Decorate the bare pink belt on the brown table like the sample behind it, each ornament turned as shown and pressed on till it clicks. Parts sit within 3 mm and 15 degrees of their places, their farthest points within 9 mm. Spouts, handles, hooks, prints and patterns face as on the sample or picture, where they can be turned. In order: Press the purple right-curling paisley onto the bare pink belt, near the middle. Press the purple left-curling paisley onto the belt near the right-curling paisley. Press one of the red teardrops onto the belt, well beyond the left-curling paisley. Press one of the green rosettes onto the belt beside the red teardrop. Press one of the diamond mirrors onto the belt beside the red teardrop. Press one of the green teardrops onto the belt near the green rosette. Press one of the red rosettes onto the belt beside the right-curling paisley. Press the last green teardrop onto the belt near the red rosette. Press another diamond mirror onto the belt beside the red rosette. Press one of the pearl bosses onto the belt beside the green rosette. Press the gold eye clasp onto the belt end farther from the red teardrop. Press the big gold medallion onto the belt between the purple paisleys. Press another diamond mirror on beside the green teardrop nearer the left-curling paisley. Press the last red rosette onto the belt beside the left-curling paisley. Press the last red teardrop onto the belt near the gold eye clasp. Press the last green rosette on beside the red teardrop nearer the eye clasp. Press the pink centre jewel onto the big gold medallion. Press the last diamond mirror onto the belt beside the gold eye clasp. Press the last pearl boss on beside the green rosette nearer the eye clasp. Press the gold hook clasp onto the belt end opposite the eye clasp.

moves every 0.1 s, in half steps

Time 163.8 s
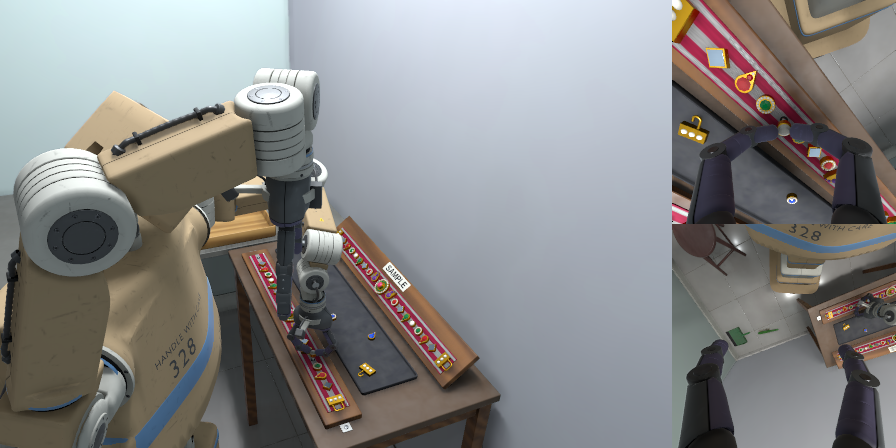C529 R484601399500600500505500600126t500426646i500574647e438557359 L488727497500600500405500531011t500514630i500486631e482633543

L497502497
L497508497
L497510497
L497510497
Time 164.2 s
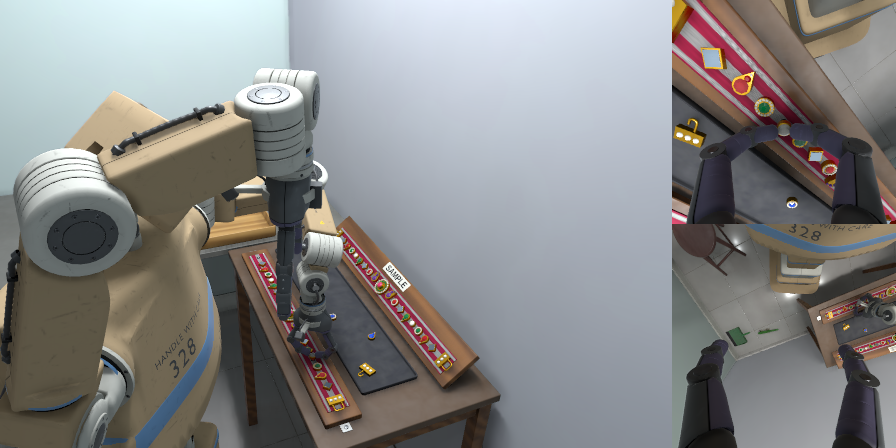C529 R484601399500600500505500600126t500426646i500574647e438557359 L488729497500600500405500531011t500514630i500486631e482634543

L497508497t500490493i500515491
L498508499
L498514499
L497518500t500490494i500516491
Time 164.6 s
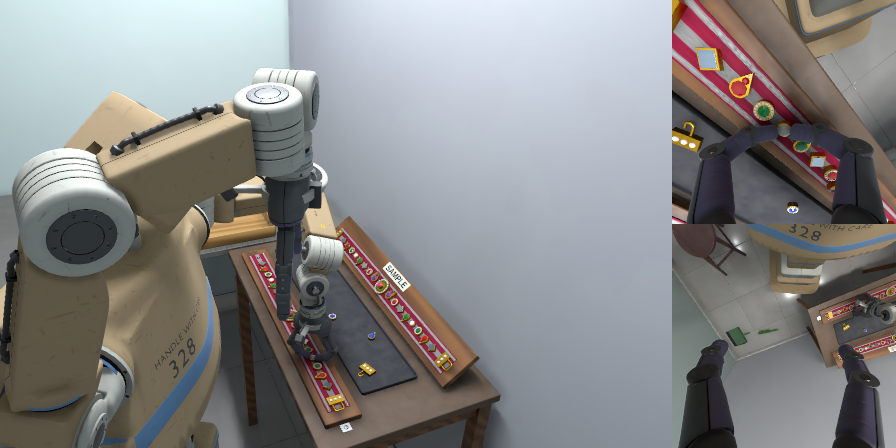C529 R484601399500600500505500600126t500426646i500574647e438557359 L488731497500600500405500531012t500514629i500486629e482635542

L497516500t500488494i500518490
L497514500t500485492i500523486
L497514500t500483491i500525485
hold
L497512500t500487493i500520489
L497504500t500496498i500508497
